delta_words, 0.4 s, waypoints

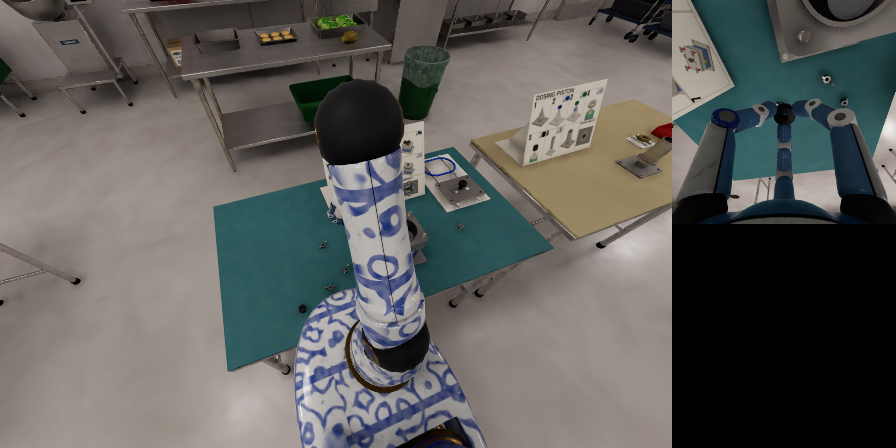R 31 642 472, -1 100 1, -40 0 -92, 21, tips 0 -18 146, 17 9 146, -16 10 146. Base. Head -20 54. Camera 809, 0 81 58, 100 0 0

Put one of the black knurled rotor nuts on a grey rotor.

R right 113 up 27 near 11 tipnear 1 cw 2 tipright 1 close 15t500505498i494497497m506496497 B500500500
